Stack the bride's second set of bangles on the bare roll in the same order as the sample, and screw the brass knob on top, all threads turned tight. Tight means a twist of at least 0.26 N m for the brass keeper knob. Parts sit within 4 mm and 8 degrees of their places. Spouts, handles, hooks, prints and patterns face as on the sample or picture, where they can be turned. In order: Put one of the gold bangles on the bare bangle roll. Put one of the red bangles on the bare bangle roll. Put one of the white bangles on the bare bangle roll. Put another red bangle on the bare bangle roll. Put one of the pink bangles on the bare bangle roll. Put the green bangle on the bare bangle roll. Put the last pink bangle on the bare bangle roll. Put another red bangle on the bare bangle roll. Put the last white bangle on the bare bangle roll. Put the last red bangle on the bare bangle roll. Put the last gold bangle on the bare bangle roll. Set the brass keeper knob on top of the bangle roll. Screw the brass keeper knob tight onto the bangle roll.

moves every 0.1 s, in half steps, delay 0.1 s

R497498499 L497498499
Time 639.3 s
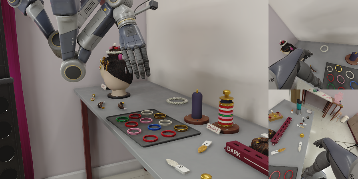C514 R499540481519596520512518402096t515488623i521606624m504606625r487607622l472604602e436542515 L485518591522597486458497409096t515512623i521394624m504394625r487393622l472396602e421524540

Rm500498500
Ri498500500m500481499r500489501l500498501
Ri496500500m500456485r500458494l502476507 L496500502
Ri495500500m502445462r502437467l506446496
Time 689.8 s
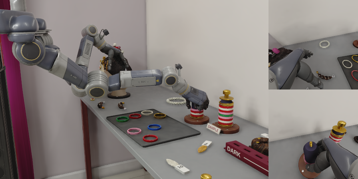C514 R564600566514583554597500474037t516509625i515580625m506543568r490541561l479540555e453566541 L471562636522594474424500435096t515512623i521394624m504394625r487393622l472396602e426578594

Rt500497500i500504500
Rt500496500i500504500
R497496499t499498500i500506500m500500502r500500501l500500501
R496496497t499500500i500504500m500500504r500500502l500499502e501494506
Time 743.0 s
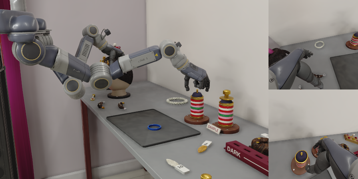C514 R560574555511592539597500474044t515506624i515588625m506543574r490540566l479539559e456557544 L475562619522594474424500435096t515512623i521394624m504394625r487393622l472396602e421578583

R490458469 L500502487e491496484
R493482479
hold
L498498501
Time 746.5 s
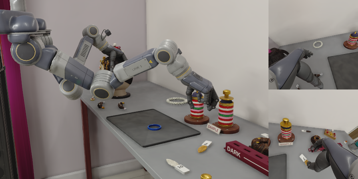C514 R550579492506597522597500477042t515518624i524574625m506577625r490540565l479539559e462562523 L475562616522594474424500435096t515512623i521394624m504394625r487393622l472396602e418577578

R481520399489498504500t499500500i500501500m500499500r500500502l500500501
R480520397488498502500t500499500
R480520397488500502500r500500501
R481518399488500502500i500501500
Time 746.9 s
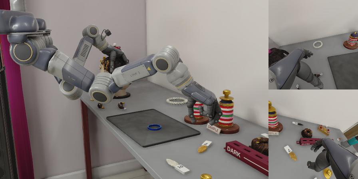C514 R546584469503599513598500478041t515519624i524575625m506575625r490540566l478539559e463563511 L475562616522594474424500435096t515512623i521394624m504394625r487393622l472396602e418577578

R481518399489498501500e503486448
R480522401489498501500
R481530403489500501500
R481540408491500500500
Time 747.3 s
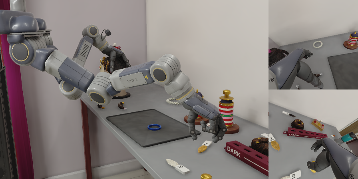C514 R543589447501600505598500479042t515518624i524575625m506575625r490540566l478539559e463560500 L475562616522594474424500435096t515512623i521394624m504394625r487393622l472396602e418577578

R483546418492500502500
R486542441494500501500
R492530465
R495514487497500499500
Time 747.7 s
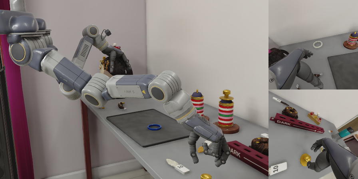C514 R540599430500600501598500479042t515518624i524575625m506575625r490540566l478539559e461559488 L475562616522594474424500435096t515512623i521394624m504394625r487393622l472396602e418577578

R496502497
hold
hold
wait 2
R499496503
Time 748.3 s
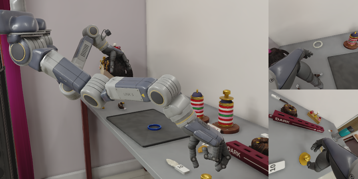C514 R540600429500600500598500479042t515518624i524575625m506575625r490540566l478539559e461560487 L475562616522594474424500435096t515512623i521394624m504394625r487393622l472396602e418577578

R497494504
hold
hold
R499498503
hold
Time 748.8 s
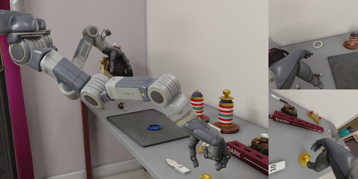C514 R540600429500600500598500479042t515518624i524575625m506575625r490540566l478539559e461560487 L475562616522594474424500435096t515512623i521394624m504394625r487393622l472396602e418577578

R498500501
R498506501
R496512502
R496516502
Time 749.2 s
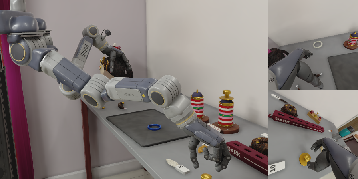C514 R540601429500600500598500479042t515518624i524575625m506575625r490540566l478539559e461560487 L475562616522594474424500435096t515512623i521394624m504394625r487393622l472396602e418577578

R498516501
R498516501
R498516501
R498518501
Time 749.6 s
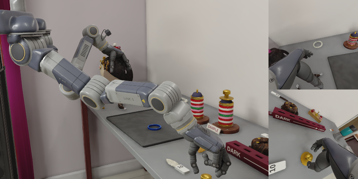C514 R540605429500600500598500479042t515518624i524575625m506575625r490540566l478539559e460561487 L475562616522594474424500435096t515512623i521394624m504394625r487393622l472396602e418577578

R496516502t500505500i500495500m500495500
R496514502
R496508502t500505500i500495500m500495500
R498502501t500504500i500495500m500495500
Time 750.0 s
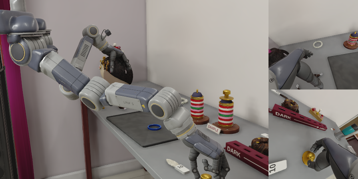C514 R540609430500600500598500479034t515522624i524571625m506571625r490540566l478539559e459562487 L475562616522594474424500435096t515512623i521394624m504394625r487393622l472396602e418577578

R498498501t500504500i500495500m500495500
Rt500504500i500495500m500495500
Rt500504500i500495500m500495500
Rt499500500i500495500m501500500
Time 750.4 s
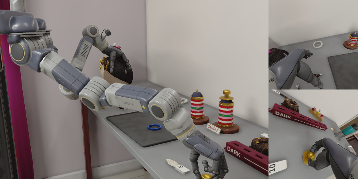C514 R540609429500600500598500479025t515526625i524565626m506566626r490540566l478539559e459562486 L475562616522594474424500435096t515512623i521394624m504394625r487393622l472396602e418577578

Rt500503499i500499499m500499499
Rt501509498i499497499m500497499r500500498l501500499
Rt502515496i499496498m500494498r500500497l501500497
Rt501511498m500495499r500500497
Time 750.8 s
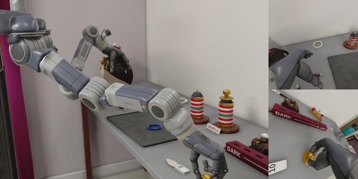C514 R540609429500600500598500479023t515527624i524564625m506565625r490540565l479539559e459562486 L475562616522594474424500435096t515512623i521394624m504394625r487393622l472396602e418577578

Ri499495499m500495498r500500497l501500497
Rm500494498r500500497
Rr500500497l501501498
Rr500500497l500500498
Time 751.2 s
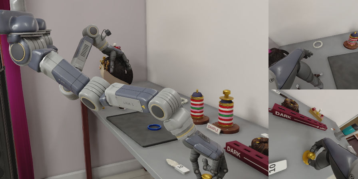C514 R540609429500600500598500479022t515527624i524564626m506565625r490540561l479539555e459562486 L475562616522594474424500435096t515512623i521394624m504394625r487393622l472396602e418577578

R496488502
R496472502t501511497i499494498r500501497l500500498
R499450514500496500500t501512497l500501498
R500430537500488500500
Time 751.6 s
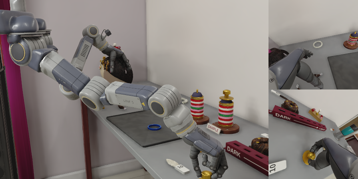C514 R540606430500600500598500479022t515527624i524564625m507565625r490540558l479540553e459562487 L475562616522594474424500435096t515512623i521394624m504394625r487393622l472396602e418577578

R500422562500480500500t501513496m499493497r500501499l500501499
R502426579500472500500t501515496i499493498l500501499
R503434585500466500500r499501499e516484534
R501438581500462500500t501514496r499501499
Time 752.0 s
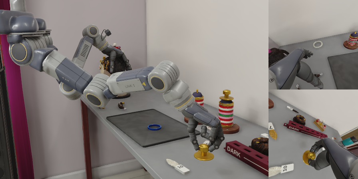C514 R541590443500600499600500496022t515527624i524564625m506564625r490541557l478541551e462561493 L475562616522594474424500435096t515512623i521394624m504394625r487393622l472396602e418577578

R499442578501462502500r500501499
R500446575501462502500
R501446572502462499500
R501448568502464499500
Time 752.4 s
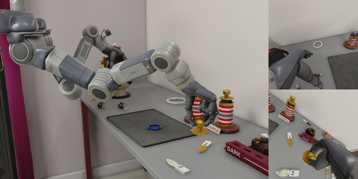C514 R541578460500600499597500524022t515527624i524564625m506564625r490542556l478541551e465557498 L475562616522594474424500435096t515512623i521394624m504394625r487393622l472396602e418577578

R501450568500464500500
R501454568501462502500
R501456568501462502500
R500460571500464500500
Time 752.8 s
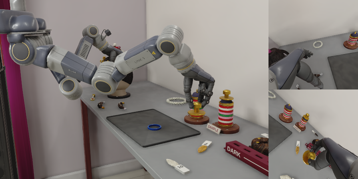C514 R542568474500600500586500550021t515527624i524564625m506564625r490542556l478541551e468551501 L475562616522594474424500435096t515512623i521394624m504394625r487393622l472396602e418577578

R499464573502464499500
R500468575502464499500
R501474577500462500500
R502478579500462500500
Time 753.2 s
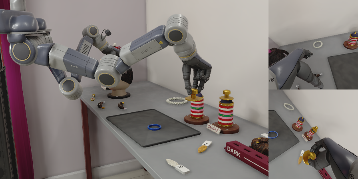C514 R542561490500600500569500572021t515527624i524564625m506564625r490542556l478541551e470546504 L475562616522594474424500435096t515512623i521394624m504394625r487393622l472396602e418577578

R502482583500464500500
R500486587500464500500e507472530
R500492591500464500500
R501496598502464499500
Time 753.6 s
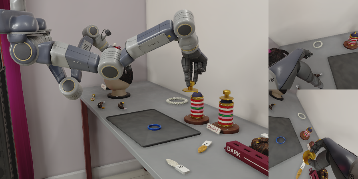C514 R543558508500600499546501589021t515527624i524564625m506564625r490542556l478541551e471540510 L475562616522594474424500435096t515512623i521394624m504394625r487393622l472396602e418577578

R501498602502464499500
R501498602500466500500
R501498589500474500500
R498498563502484499500
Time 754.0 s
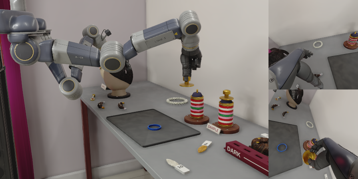C514 R544558530500600500522500598021t515527624i524564625m506564625r490542556l478541551e472534516 L475562616522594474424500435096t515512623i521394624m504394625r487393622l472396602e418577578

R499498535502490499500
R497500515
R496498502
hold
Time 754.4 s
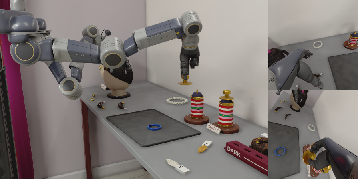C514 R544558537500600500516500599021t515527624i524564625m506564625r490542556l478541551e472531518 L475562616522594474424500435096t515512623i521394624m504394625r487393622l472396602e418577578

hold
hold
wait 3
B503500505
B512500519
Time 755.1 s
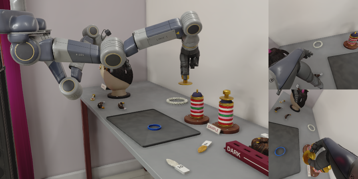C514 R544558536500600500516500599021t515527624i524564625m506564625r490542556l478541551e472531518 L475562616522594474424500435096t515512623i521394624m504394625r487393622l472396602e418577578

B524501537
B533502551
R504504507498500501500 B535502556
B532502550
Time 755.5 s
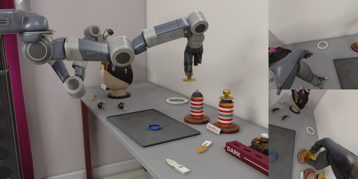C514 R553558556500600501506499600021t515527624i524564625m506564625r490542556l478541551e484531531 L477562628525594477431500427096t515512623i521394624m504394625r487393622l472396602e424577585

B523501536
B510501516
hold
hold
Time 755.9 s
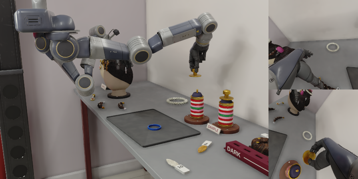C514 R563559581499600500495500600021t515527624i524564625m506564625r490542556l478541551e496532548 L479562644527594479440499420096t515512623i521394624m504394625r487393622l472396602e431577594

hold
R502504504
hold
L499500503
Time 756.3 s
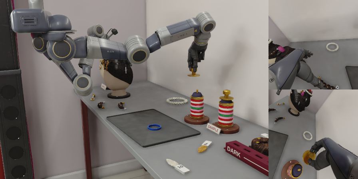C514 R561558579500600500495500600021t515527624i524564625m506564625r490542556l478541551e495531547 L478562643527594479439500420096t515512623i521394624m504394625r487393622l472396602e430577594

hold
hold
hold
R503498496500504500500
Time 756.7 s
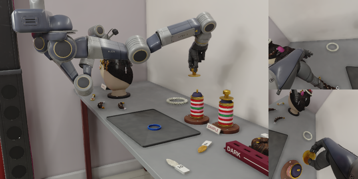C514 R562558579500600500495500600021t515527624i524564625m506564625r490542556l478541551e495531547 L479562643527594479439500420096t515512623i521394624m504394625r487393622l472396602e430577594

R510498492500510500500
R515498490500518500500
R519498485499524498500
R523498483499528498500
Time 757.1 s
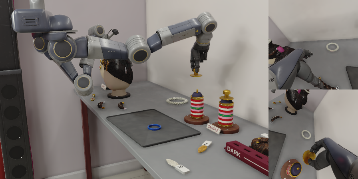C514 R564558578499600500503500600021t515527624i524564625m506564625r490542556l478541551e496531546 L479562643527594479439500420096t515512623i521394624m504394625r487393622l472396602e430577594

R522498486500528500500
R517500489500522500500
R511500492499514498500
hold
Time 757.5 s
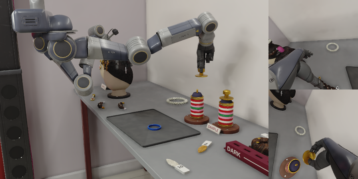C514 R570558575500600500522500598021t515527624i524564625m506564625r490542556l478541551e496532545 L479562643527594479439500420096t515512623i521394624m504394625r487393622l472396602e430577594

hold
hold
hold
Rt500514497i499492498m501493498r499501500
R495498503
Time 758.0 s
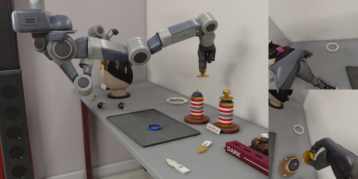C514 R570558574500600500524500597021t515527624i524564625m506564625r490542556l478541551e496533545 L479562643527594479439500420096t515512623i521394624m504394625r487393622l472396602e430577594

hold
hold
hold
R490504494500496500500
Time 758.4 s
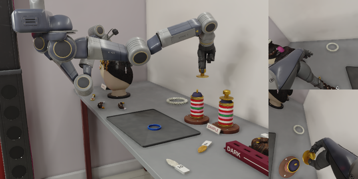C514 R570558574500600500524500597022t514527625i524563625m507565626r490543556l478541551e496533545 L479562643527594479439500420096t515512623i521394624m504394625r487393622l472396602e430577594

R484510488500492500500
R477518483501484502500
R472524479501478502500t503515496i498493498m499493497
R470532475500478500500
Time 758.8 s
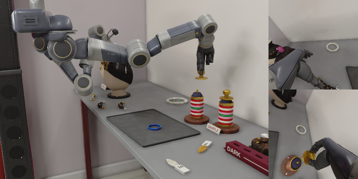C514 R568561572500600500518500598022t514527625i524563625m507565626r490543556l478541551e495536545 L479562643527594479439500420096t515512623i521394624m504394625r487393622l472396602e430577594

R472538479500480500500
R482536487500488500500
R490528494500496500500
R495514498
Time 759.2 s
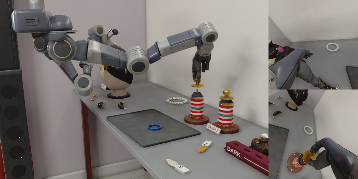C514 R563569568500600500504500600022t515527625i523563625m506564625r490543556l478541551e494542544 L479562643527594479439500420096t515512623i521394624m504394625r487393622l472396602e430577594

hold
hold
R496498502
R496502502
R496508502
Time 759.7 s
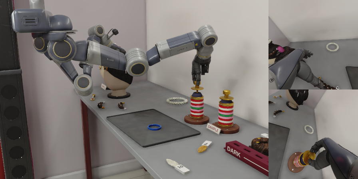C514 R563571567500600500504500600022t515527625i523563625m506564625r490543556l478541551e494544544 L479562643527594479439500420096t515512623i521394624m504394625r487393622l472396602e430577594

R496510502
R496508502
R497506499
R497504499
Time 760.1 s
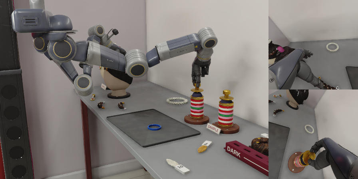C514 R563573568500600500504500600022t515527625i523563625m506564625r490543556l478541551e494545544 L479562643527594479439500420096t515512623i521394624m504394625r487393622l472396602e430577594

R496504500
R496504502
R496504502
R496502500
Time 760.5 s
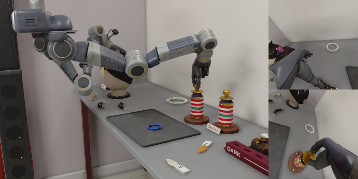C514 R563575568500600500504500600022t515527625i523563625m506564625r490543556l478541551e494546544 L479562643527594479439500420096t515512623i521394624m504394625r487393622l472396602e430577594

R496504500
R496506502
R496508502
R496498500
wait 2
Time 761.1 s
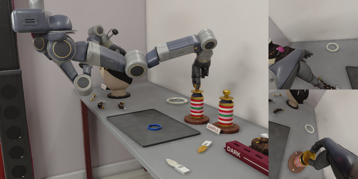C514 R563575568500600500504500600022t515527624i523563625m506564625r490543556l478541551e493546544 L479562643527594479439500420096t515512623i521394624m504394625r487393622l472396602e430577594

hold
hold
hold
R496498502500516500500t502516496
R496498502500536500500
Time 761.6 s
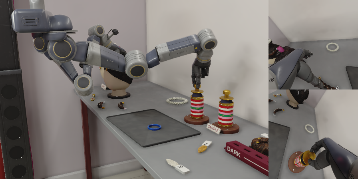C514 R563575568500600500504500600022t515527624i523563625m506564625r490543556l478541551e493546544 L479562643527594479439500420096t515512623i521394624m504394625r487393622l472396602e430577594

R496498502500564500500
R496500502500590500500
R496500502500602500500
R496500502500606500500e444550551
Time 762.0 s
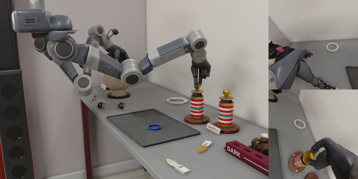C514 R563575568500600500548500588021t514527624i523563625m506565625r490543556l478541551e486557551 L479562643527594479439500420096t515512623i521394624m504394625r487393622l472396602e430577594

R498500501500608500500
R498500501498608501500
R498500501497608499500t505515495i499492497m500492497
R498500501497608499500
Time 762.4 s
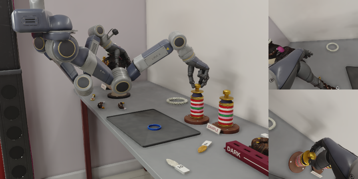C514 R563575568499600501596500527021t514528624i523564626m506565625r490543556l478541551e475566561 L479562643527594479439500420096t515512623i521394624m504394625r487393622l472396602e430577594

R498500501498608501500
R499498503498608501500
R499498503498606501500
R498498501500602500500
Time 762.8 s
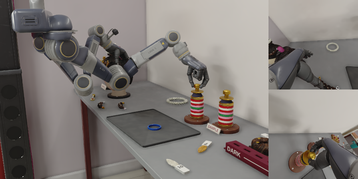C514 R563575568500600501586501450021t515528624i524564625m507565625r490543556l478541551e473562567 L479562643527594479439500420096t515512623i521394624m504394625r487393622l472396602e430577594

R498498501499582498500
R498498501498554501500t503513497i499493498m499493498
R496498502498526501500t501505499i499497499m500497499
R496498500500504500500t500499500i500501500m500501500
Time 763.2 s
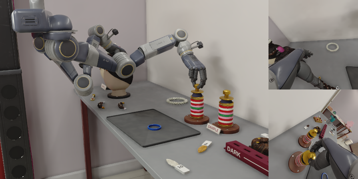C514 R563575568501600500543500410021t515528624i524564625m506565625r490543556l478541551e480548568 L479562643527594479439500420096t515512623i521394624m504394625r487393622l472396602e430577594

R496498500500492500500t500498500i500502500m500502500
R496498500501488502500t500497500i500503500m500503500
R496498500501480502500t500496500i500503500m500504500
R497498499500468500500t500495500i500507500m500507500r500498503l500500502
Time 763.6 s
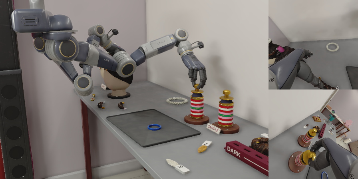C514 R563575568500600500544500410027t515526624i524567625m506568625r490543556l478541551e480549568 L479562643527594479439500420096t515512623i521394624m504394625r487393622l472396602e430577594

R497498499500444500500t500496500m500505500r501497504l500499503
R497500499500416500500t500497500r500498506l501498506e465560499
R497500499500402500500r500500504
R496498497499400498500r500500503l500500503
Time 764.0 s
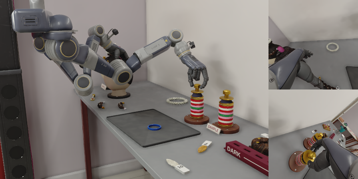C514 R563575568500600501577501436038t515521624i524574625m506574625r490540560l478540554e474559568 L479562643527594479439500420096t515512623i521394624m504394625r487393622l472396602e430577594

R498498496499398498500r500500502l500500502
R499498498500398500500r500500502
R499498498500398500500r500500502
R497498499500398500500r500500502l501500501
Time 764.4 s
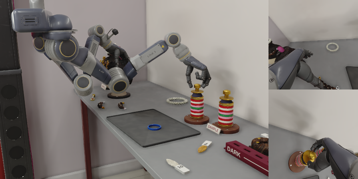C514 R563575568500600500600500506039t515520624i524574625m506574625r490540564l478539558e473566563 L479562643527594479439500420096t515512623i521394624m504394625r487393622l472396602e430577594

R497498499500398500500
R498498501500398500500t500502500i500498500m500497500
R498498501501398502500t500504500i500495500m500495500
R497498499501398502500m500495500
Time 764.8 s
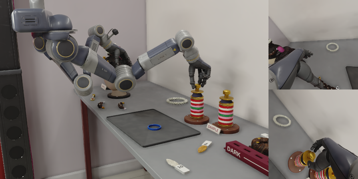C514 R563575568500600499568500573038t515520624i524573625m506573625r490540566l479539559e482561555 L479562643527594479439500420096t515512623i521394624m504394625r487393622l472396602e430577594

R496498500502418499500t500503500i500495500m500495500
R496498500502448499500t500503500i500495500m500495500
R495498503500478500500i500495500m500495500
R496498502500500500500t500498500i499495500m500495500
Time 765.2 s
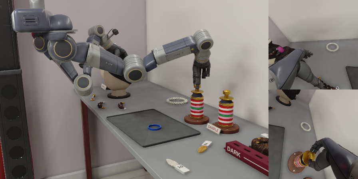C514 R563575568500600500515500599028t515524624i524567625m506567625r490540566l479539559e492550545 L479562643527594479439500420096t515512623i521394624m504394625r487393622l472396602e430577594

R496498502500520500500i499495500m500495500e491514516
R496498502500534500500i500495500m500500499
R497500499500558500500t501506499i500498499m500498498
R499500498498584501500t501512498i499497498m500495498r500500497l500500498
